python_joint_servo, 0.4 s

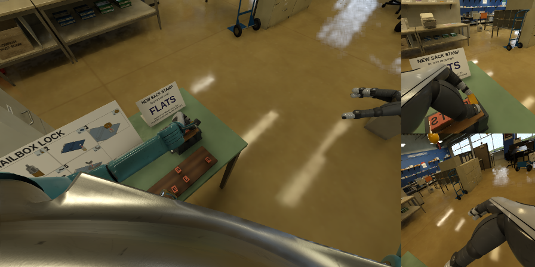R joints 12 25 18 115 56 -73 48, 492 -293 398, 33 79 -52, 91 -40 -4, 96, tips 15 -12 123, 21 106 124, 4 106 125. L joints 9 22 -36 99 -18 -58 109, 485 170 140, 45 -41 -79, -67 -74 1, 11, tips 15 -29 124, 15 -65 125, 7 -44 63. Torso joints 523. Base. Head 16 57. Camera 86 19 726, 52 15 -84, 27 -96 0
right.servo_j([0.217, 0.437, 0.316, 2.011, 0.970, -1.283, 0.838])
right.gripper.move(0.096)
right.move_thumb(0.015, -0.012, 0.123)
right.move_index(0.021, 0.106, 0.124)
right.move_middle(0.004, 0.106, 0.125)
left.servo_j([0.155, 0.390, -0.631, 1.725, -0.306, -1.018, 1.904])
left.gripper.move(0.011)
left.move_thumb(0.015, -0.029, 0.124)
left.move_index(0.015, -0.065, 0.125)
left.move_middle(0.007, -0.044, 0.063)
torso.move(0.523)
base.move(0.000, 0.000, 0.000)
head.move(0.274, 1.001)

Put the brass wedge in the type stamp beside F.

right.servo_j([0.216, 0.436, 0.316, 2.010, 0.971, -1.282, 0.837])
left.servo_j([0.186, 0.282, -0.609, 1.576, -0.443, -1.040, 2.020])
left.gripper.move(0.000)
left.move_thumb(0.016, -0.042, 0.121)
left.move_index(0.017, -0.052, 0.122)
left.move_middle(0.007, -0.045, 0.063)
head.move(0.275, 0.999)
